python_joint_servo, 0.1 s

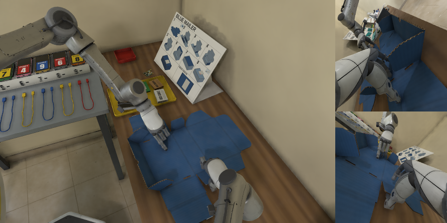R joints 53 47 -59 78 120 -44 -66, 686 -139 22, 7 33 -94, 19 92 34, 27, tips 15 20 122, 17 80 124, 7 47 80, -10 44 71. L joints 79 50 -118 94 -2 6 53, 628 106 15, 32 -3 -95, 3 100 -2, 81, tips 9 11 133, 25 -115 134, 7 -58 135, -12 -60 131. Torso joints 712. Base. Camera 372 -407 795, 34 59 -74, 86 -50 -1
right.servo_j([0.922, 0.812, -1.038, 1.364, 2.102, -0.771, -1.144])
right.gripper.move(0.027)
right.move_thumb(0.015, 0.020, 0.122)
right.move_index(0.017, 0.080, 0.124)
right.move_middle(0.007, 0.047, 0.080)
right.move_ring(-0.010, 0.044, 0.071)
left.servo_j([1.377, 0.881, -2.061, 1.634, -0.032, 0.108, 0.923])
left.gripper.move(0.081)
left.move_thumb(0.009, 0.011, 0.133)
left.move_index(0.025, -0.115, 0.134)
left.move_middle(0.007, -0.058, 0.135)
left.move_ring(-0.012, -0.060, 0.131)
torso.move(0.712)
base.move(0.000, 0.000, 0.000)

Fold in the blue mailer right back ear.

right.servo_j([0.967, 0.823, -1.072, 1.404, 2.101, -0.743, -1.084])
right.gripper.move(0.026)
right.move_thumb(0.015, 0.021, 0.122)
left.servo_j([1.389, 0.855, -2.102, 1.616, -0.028, 0.097, 0.934])
left.gripper.move(0.080)
left.move_thumb(0.008, 0.010, 0.133)
left.move_index(0.029, -0.106, 0.136)
left.move_middle(0.006, -0.068, 0.140)
left.move_ring(-0.012, -0.059, 0.131)
torso.move(0.711)
